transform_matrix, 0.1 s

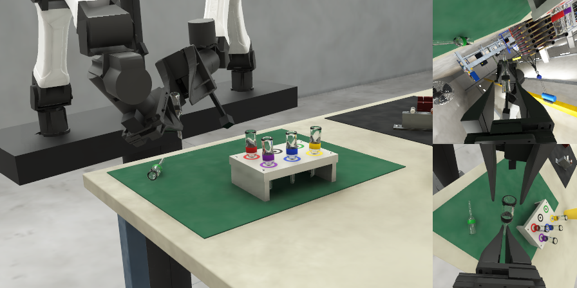R 440 -228 106, 7 61 -79, 80 43 41, 6. L 402 -182 130, 48 -87 -7, 82 42 40, 44. Camera 1193 -773 359, -73 62 -30, 66 75 -5
right matrix: -0.590 0.804 0.068 0.440 0.662 0.434 0.610 -0.228 0.461 0.406 -0.789 0.106; gripper: 0.006
left matrix: 0.317 0.816 0.484 0.402 0.252 0.420 -0.872 -0.182 -0.914 0.398 -0.073 0.130; gripper: 0.044

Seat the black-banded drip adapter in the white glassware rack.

right matrix: -0.590 0.805 0.061 0.437 0.649 0.427 0.629 -0.227 0.481 0.411 -0.775 0.109; gripper: 0.002
left matrix: 0.329 0.815 0.477 0.401 0.247 0.413 -0.877 -0.186 -0.911 0.406 -0.065 0.130
